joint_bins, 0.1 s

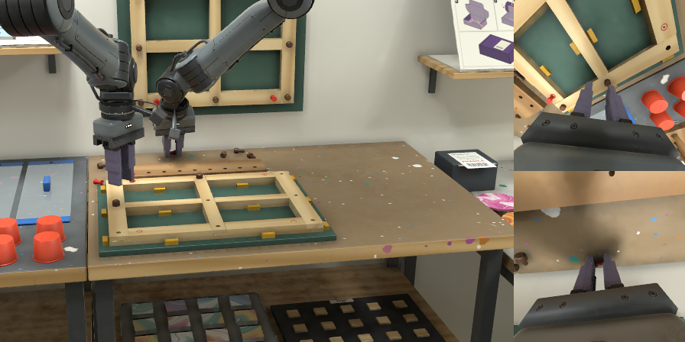R joints 13 4 -53 49 16 -44 53, 446 -100 19, 41 -13 -90, 21 98 -4, 19. L joints -31 18 -35 102 11 -67 59, 142 135 86, 0 0 -100, -50 87 0, 27. Torso joints 786. Base. Camera -1243 595 608, 83 -46 -33, -48 -88 2

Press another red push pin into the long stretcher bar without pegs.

128 128 128 128 128 128 128 43 128 128 128 128 128 128 128 72 128 128 128 128
